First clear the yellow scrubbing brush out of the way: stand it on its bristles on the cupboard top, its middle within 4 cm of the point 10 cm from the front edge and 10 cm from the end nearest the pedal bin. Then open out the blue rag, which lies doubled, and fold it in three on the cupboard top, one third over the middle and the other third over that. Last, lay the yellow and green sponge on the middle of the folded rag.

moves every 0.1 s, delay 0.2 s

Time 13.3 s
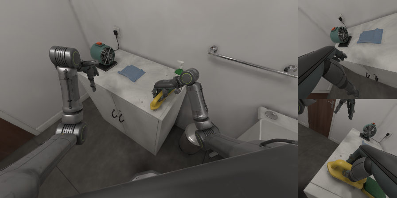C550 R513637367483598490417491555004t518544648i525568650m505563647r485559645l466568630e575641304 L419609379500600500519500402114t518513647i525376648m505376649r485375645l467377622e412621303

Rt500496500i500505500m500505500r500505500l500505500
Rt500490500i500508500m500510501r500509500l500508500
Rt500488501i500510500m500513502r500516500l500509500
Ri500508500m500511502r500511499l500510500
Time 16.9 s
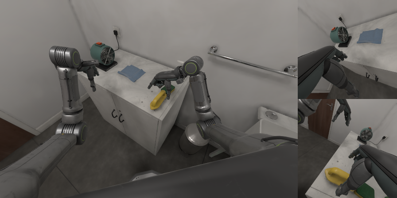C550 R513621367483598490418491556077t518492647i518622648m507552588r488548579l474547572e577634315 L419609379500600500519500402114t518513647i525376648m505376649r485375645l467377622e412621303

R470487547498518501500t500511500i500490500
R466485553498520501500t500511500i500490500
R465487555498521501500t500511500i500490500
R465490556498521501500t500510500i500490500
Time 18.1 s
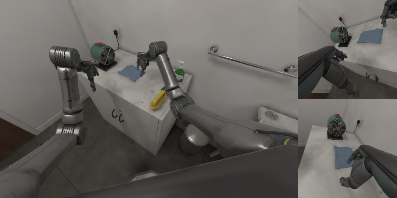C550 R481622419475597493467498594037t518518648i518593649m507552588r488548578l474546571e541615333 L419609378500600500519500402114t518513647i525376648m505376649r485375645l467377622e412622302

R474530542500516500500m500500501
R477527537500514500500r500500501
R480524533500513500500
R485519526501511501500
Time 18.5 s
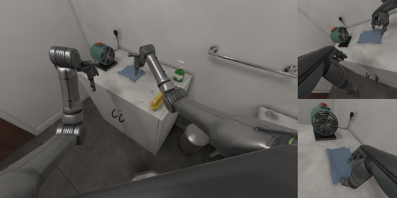C550 R472632434473596496485500599034t518520648i518592649m507552589r489548578l475546571e532606337 L419609378500600500519500402114t518513647i525376648m505376649r485375645l467377622e412622302

R489514519501508501500
R494508510501505501500
R497503504501503500500
R500500500
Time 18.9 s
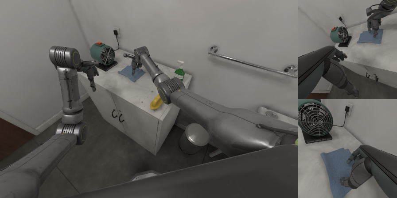C550 R466639443472596498496501600035t518519648i518592649m507552589r488548579l475546571e525594342 L419609378500600500519500402114t518513647i525376648m505376649r485375645l467377622e412622302

hold
hold
hold
hold
R502498497
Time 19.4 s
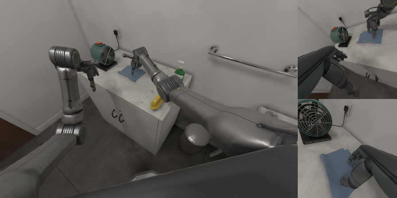C550 R466640445473596499498500600035t518519648i518592649m507552589r488548579l475546571e524591343 L419609378500600500519500402114t518513647i525376648m505376649r485375645l467377622e412622302

hold
hold
R502498497
hold
hold
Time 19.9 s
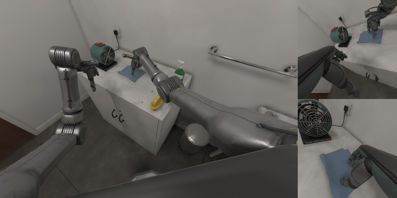C550 R466640444473596499498500600035t518519648i518592649m507552589r488548579l475546571e524592342 L419609378500600500519500402114t518513647i525376648m505376649r485375645l467377622e412622302

hold
R504507501501500501500
R505514503501500502500
R506519503501500502500
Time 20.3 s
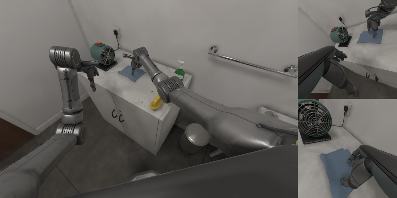C550 R466640444473596499498500600035t518519648i518592649m507552589r488548579l475546571e524592342 L419609378500600500519500402114t518513647i525376648m505376649r485375645l467377622e412621302

R504517501
R503511499
hold
hold
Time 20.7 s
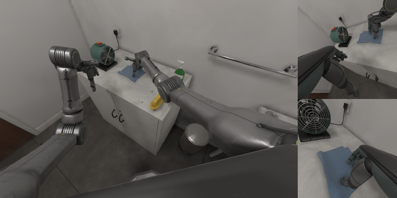C550 R467646446471596500498499600035t518519648i518592649m507552589r488548579l475546571e525592343 L419609378500600500519500402114t518513647i525376648m505376649r485375645l467377622e412621302

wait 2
R501499498
hold
R501500498
hold
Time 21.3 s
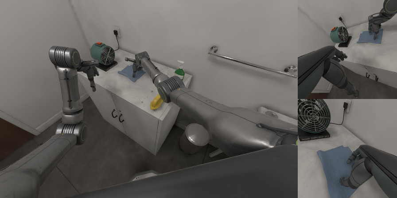C550 R467647446471596500498499600035t518519648i518592649m507552589r488548579l475546571e525592343 L419609378500600500519500402114t518513647i525376648m505376649r485375645l467377622e412622302

hold
hold
R501499497
hold
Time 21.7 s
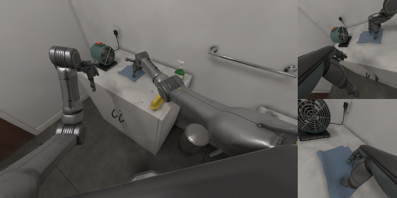C550 R467647446471596500498499600035t518519648i518592649m507552589r488548579l475546571e524591343 L419609378500600500519500402114t518513647i525376648m505376649r485375645l467377622e412622302

R501500497
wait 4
R501500498500500500500
hold
hold
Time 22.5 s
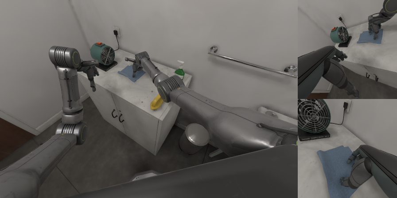C550 R467647446471596500498499600035t518519648i518592649m507552589r488548579l475546571e524592343 L419609378500600500519500402114t518513647i525376648m505376649r485375645l467377622e412622302

hold
hold
R501500497499500500500
hold
hold
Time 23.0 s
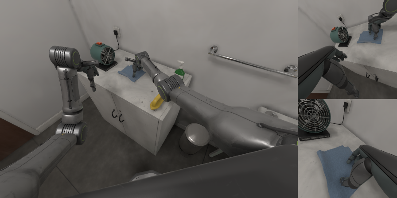C550 R467647446471596500498500600035t518519648i518592649m507552589r488548579l475546571e524591343 L419609378500600500519500402114t518513647i525376648m505376649r485375645l467377622e412622302

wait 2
Rt500501500
R501500497501500501500
Rt500501501
hold
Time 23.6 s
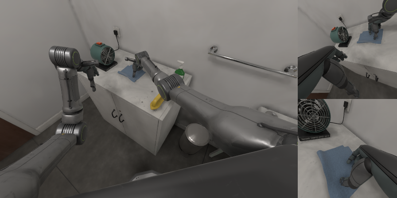C550 R467647446471596499498501600035t518519648i518592649m507552589r488548579l475546571e524590344 L419609378500600500519500402114t518513647i525376648m505376649r485375645l467377622e412622302

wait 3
Rt500500499
R502500497
hold
hold
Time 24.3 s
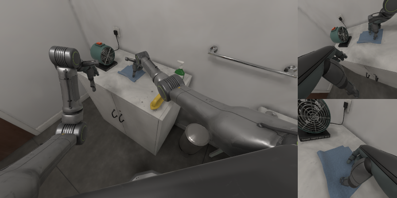C550 R467647446470595499498500600035t518520649i518592649m507552589r488548579l475546571e524591344 L419609378500600500519500402114t518513647i525376648m505376649r485375645l467377622e412622302

hold
hold
R501500497
R501500497501500500500
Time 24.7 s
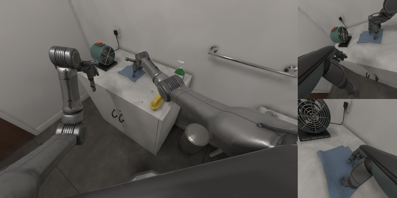C550 R467647446470595499498500600035t518520648i518592649m507552589r488548579l475546571e525591343 L419609378500600500519500402114t518513647i525376648m505376649r485375645l467377622e412622302

hold
hold
R501500497501500500500
hold
Rt499499500
